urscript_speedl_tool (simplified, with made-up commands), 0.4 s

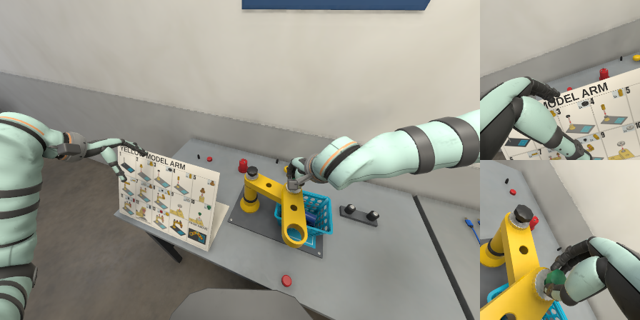R 156 371 287, 0 100 0, -7 0 100, 19, tips 12 24 104, 20 54 104, 5 58 105. L -297 322 313, 42 91 -5, -11 0 -99, 81, tips 13 10 103, 18 -89 104, 3 -90 105. Base. Head 2 40. Camera 632, 0 70 72, 100 0 0

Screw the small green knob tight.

right: speedl(in_tool([0.001, 0.001, -0.002, 0.00, 0.00, 0.56]), a=5)
right: rq_move(243)
right: set_thumb([0.000, 0.007, -0.006])
right: set_index([-0.002, -0.007, -0.003])
right: set_middle([0.000, -0.007, -0.005])
left: speedl(in_tool([0.000, 0.000, 0.000, 0.00, 0.00, 0.00]), a=5)
left: rq_move(0)
left: set_thumb([0.000, 0.000, 0.000])
left: set_index([0.000, 0.000, 0.000])
left: set_middle([0.000, 0.000, 0.000])
set_base([0.000, 0.000, 0.000])
set_head([0.00, 0.00])
